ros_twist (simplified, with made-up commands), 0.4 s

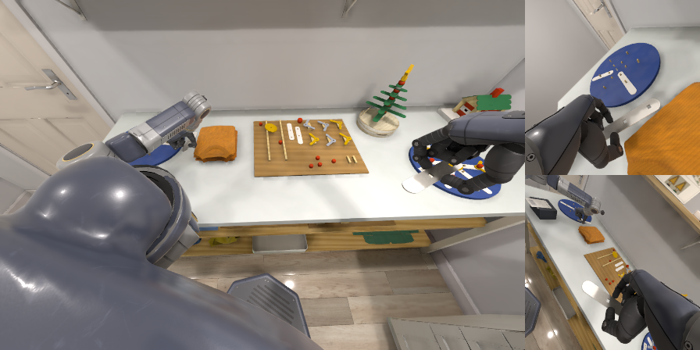R 393 -107 351, 0 0 -100, 50 87 0, 10, tips 18 29 106, 18 64 108, 6 45 64, -10 42 58, -22 42 53. L 375 587 70, 0 0 -100, 43 -90 0, 10, tips 18 -30 107, 18 -64 108, 6 -44 64, -10 -42 58, -22 -41 53. Base. Head 32 53. Camera 96 40 585, 51 32 -80, 53 -85 0

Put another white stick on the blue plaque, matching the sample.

right_twist: {linear: {x: 0.000, y: 0.001, z: 0.000}, angular: {x: 0.00, y: 0.00, z: 0.00}}
right_gripper: {position: 0.000}
right_thumb: {thumb_x: 0.000, thumb_y: 0.000, thumb_z: 0.000}
right_index: {index_x: 0.000, index_y: 0.000, index_z: 0.000}
right_middle: {middle_x: 0.000, middle_y: 0.000, middle_z: 0.000}
right_ring: {ring_x: 0.000, ring_y: 0.000, ring_z: 0.000}
right_little: {little_x: 0.000, little_y: 0.000, little_z: 0.000}
left_twist: {linear: {x: -0.135, y: 0.189, z: -0.028}, angular: {x: 0.00, y: 0.01, z: 0.65}}
left_gripper: {position: 0.000}
left_thumb: {thumb_x: 0.000, thumb_y: 0.000, thumb_z: 0.000}
left_index: {index_x: 0.001, index_y: 0.002, index_z: -0.003}
left_middle: {middle_x: 0.000, middle_y: 0.000, middle_z: 0.000}
left_ring: {ring_x: 0.000, ring_y: 0.000, ring_z: 0.000}
left_little: {little_x: 0.000, little_y: 0.000, little_z: 0.000}
cmd_vel: {linear: {x: 0.000, y: 0.000}, angular: {z: 0.000}}
head: {pan: 0.00, tilt: 0.00}
